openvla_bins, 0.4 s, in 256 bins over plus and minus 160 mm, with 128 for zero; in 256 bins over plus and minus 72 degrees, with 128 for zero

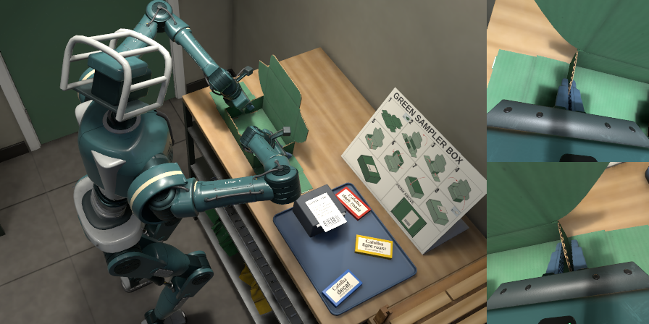R 143 -29 1840, 56 21 80, 45 74 -50, 16. L 22 -197 1933, 45 32 83, 45 73 -52, 2. Base. Camera 1490, 3 -59 -81

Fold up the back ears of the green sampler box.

128 128 128 128 128 127 0 128 128 127 129 129 128 0 128 128 128
